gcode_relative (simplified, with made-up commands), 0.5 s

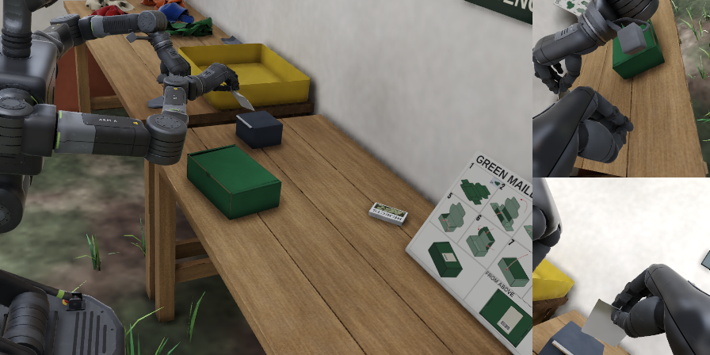R 587 266 207, 65 45 -61, 49 36 79, 0, tips 15 41 124, 21 52 125, 4 52 125, -12 49 120, -28 49 110. L 422 322 162, 0 0 -100, -65 76 0, 0, tips 15 -50 117, 24 -55 127, 4 -47 123, -13 -51 122, -27 -53 110. Base. Camera 296 -1419 851, 22 85 -49, 98 -20 9

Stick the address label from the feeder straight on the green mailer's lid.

T1 G91 G1 X-0.1 Y0.6 Z1.6
